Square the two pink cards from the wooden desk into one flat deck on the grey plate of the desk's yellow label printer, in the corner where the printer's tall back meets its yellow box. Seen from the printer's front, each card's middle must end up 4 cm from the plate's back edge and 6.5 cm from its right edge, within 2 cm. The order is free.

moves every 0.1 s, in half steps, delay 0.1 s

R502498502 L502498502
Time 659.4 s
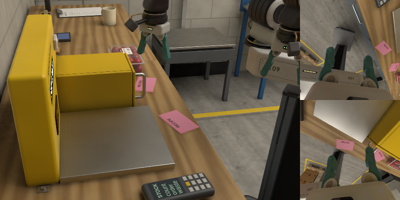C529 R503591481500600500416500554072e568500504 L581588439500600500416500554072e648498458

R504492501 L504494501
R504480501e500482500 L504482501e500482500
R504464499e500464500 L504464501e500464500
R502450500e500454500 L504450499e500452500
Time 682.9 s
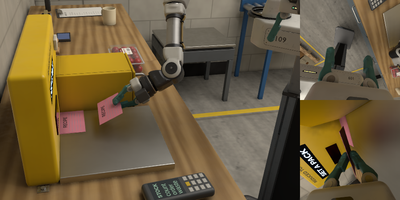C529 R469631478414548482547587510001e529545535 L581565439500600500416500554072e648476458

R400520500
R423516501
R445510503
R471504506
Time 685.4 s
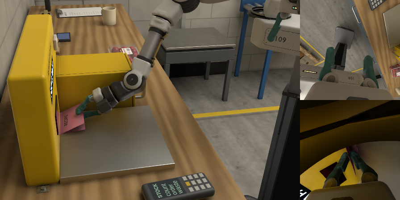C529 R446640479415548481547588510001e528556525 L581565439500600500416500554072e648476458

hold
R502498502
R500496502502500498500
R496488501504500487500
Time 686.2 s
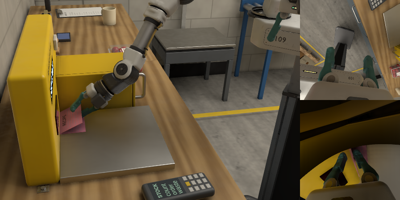C529 R443638478427566484564575515035e525547517 L581565439500600500416500554072e648476458

R497498496506500470520
R506502499505500476500
R506498501503502483500
R511494506
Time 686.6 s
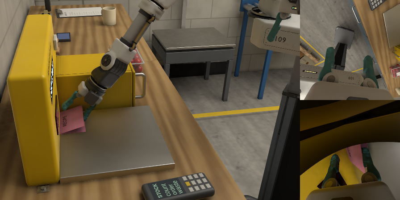C529 R442639478439578486576562517055e526541501 L581565439500600500416500554072e648476459

R518494507
R527500511
R533496510
R540486508500500502500
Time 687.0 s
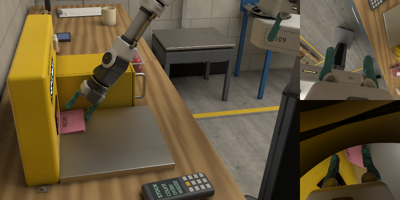C529 R446638479440579487577561517055e525538506 L581565439500600500416500554072e648476459

R550474506501500504503e500470569
R564464503499500506500
R574452503496500511508
R577444499495498515500
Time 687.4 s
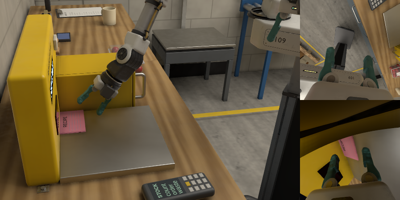C529 R458632480437576487574565517063e526531521 L581565439500600500416500554072e648476459

R576440495495498517506
R572440492495500517500
R568444492495502515503
R554456493496500513500
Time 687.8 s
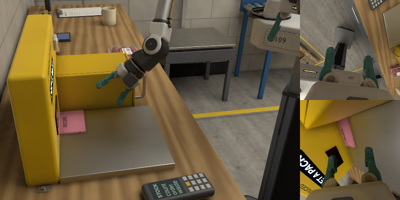C529 R472620479428568484566574515072e530522531 L581565439500600500416500554072e648476459

R538470496498500509500
R520484500
R508494500500500502500
hold
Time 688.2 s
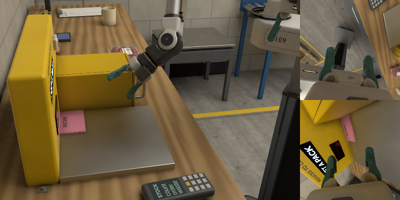C529 R477616478425565483563576514072e531520532 L581565439500600500416500554072e648476459

hold
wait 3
R504498499
hold
hold
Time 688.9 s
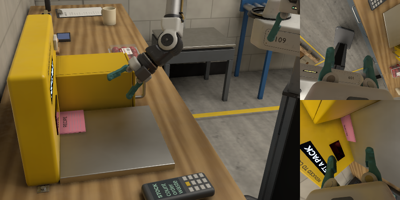C529 R477616478425565483563576514072e531520532 L581565439500600500416500554072e648476459

hold
hold
hold
hold
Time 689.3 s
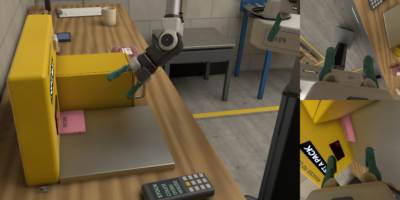C529 R477616478425565483563576514072e531520532 L581565439500600500416500554072e648476459

hold
hold
hold
hold
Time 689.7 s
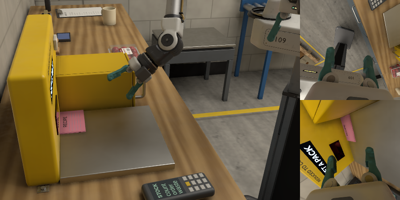C529 R477616478425565483563576514072e531520532 L581565439500600500416500554072e648476459

done
